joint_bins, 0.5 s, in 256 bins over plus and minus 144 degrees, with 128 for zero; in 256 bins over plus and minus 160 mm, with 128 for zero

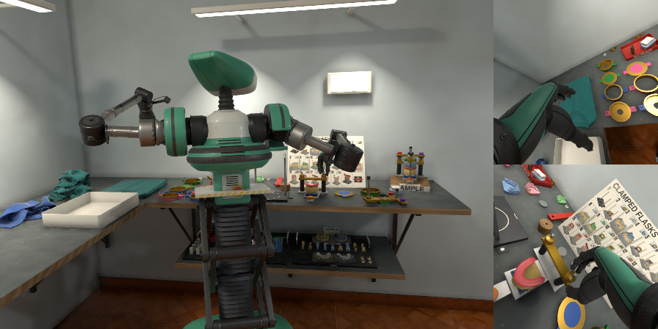R joints -50 46 63 120 82 -65 -21, 309 -507 119, 0 0 -100, 99 15 0, 33, tips 15 23 124, 24 71 125, 7 71 125, -10 40 65, -21 39 58. L joints 83 94 -48 130 87 -83 37, 398 332 336, 0 1 -100, -100 -1 0, 96, tips 15 12 123, 21 -106 124, 4 -106 125, -13 -107 122, -28 -104 102. Torso joints 262. Base. Camera -1461 141 523, 97 -14 -19, -15 -99 -3

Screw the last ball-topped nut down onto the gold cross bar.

138 146 116 106 150 106 77 89 128 128 128 128 128 128 128 128 128 128 128 128 128 128 129 128 128 128 128 128 128 128 255 128 128 128 128 128 128 128 128 128 128 128 128 128 128 128 128 128 128 128
